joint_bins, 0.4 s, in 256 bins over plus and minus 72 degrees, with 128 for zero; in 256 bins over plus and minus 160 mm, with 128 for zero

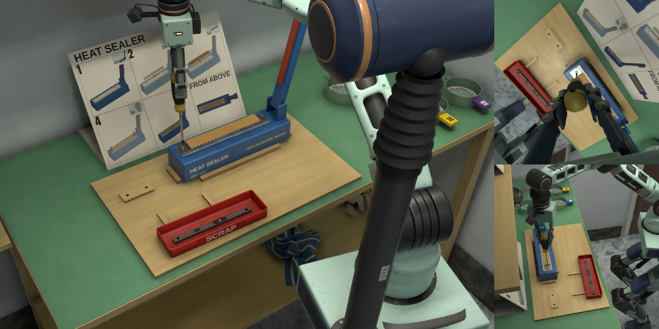R joints 2 51 66 59 -45 93 -34, 562 269 1027, 0 -1 -100, 99 -12 0, 31. Torso joints 274. Camera -561 508 1806, 70 -25 -66, -32 -95 2

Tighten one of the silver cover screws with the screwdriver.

130 135 142 126 116 134 40 0 128
